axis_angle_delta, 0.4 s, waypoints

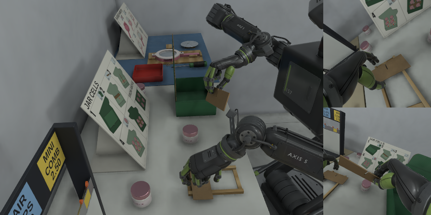R 440 4 1009, 44 28 -85, 89 -23 38, 0, tips 15 41 124, 23 54 125, 6 55 125, -10 43 56, -22 42 51. L 565 236 865, -1 -8 -100, -98 21 0, 66, tips 15 -6 125, 24 -87 126, 6 -87 126, -9 -40 66, -22 -40 59. Base. Camera 749 700 1453, -15 -82 -56, -97 22 -7

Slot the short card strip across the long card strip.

right position: 0.0 0.0 0.0; rotation: -0.55 0.73 0.41 0.1; thumb: 0.1 1.1 -0.4; index: -0.1 -0.6 -0.2; middle: 0.0 -0.6 -0.3; ring: 0.0 0.0 0.0; little: 0.1 -0.1 0.1
left position: 0.2 -0.3 -2.6; gripper: 6.6; thumb: 0.0 0.0 0.0; index: 0.0 -0.1 0.0; middle: 0.0 0.0 0.0; ring: 0.0 0.0 0.0; little: 0.0 0.0 -0.1
base: 0.0 0.0 0.0
